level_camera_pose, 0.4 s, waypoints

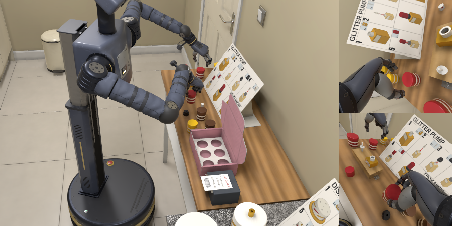R 159 1084 1542, -8 99 12, 82 -1 58, 29, tips 15 16 124, 14 76 125, 7 45 63, -10 41 57, -22 42 52. L 235 1080 1864, 17 94 30, -86 0 51, 66, tips 15 -6 125, 24 -87 125, 6 -87 125, -10 -40 66, -21 -39 60. Base. Camera 1187, 2 62 78, 100 -4 0
R540771636492599512582499558029t500500500i500500500m500500500r500500500l500500500 L559770716517594530414500551066t500500500i500500500m500500500r500500500l500500500 B500500500

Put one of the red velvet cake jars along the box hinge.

R539761613495599513594500535014t503532491i505469491l500500499 Lt500500499m500499499
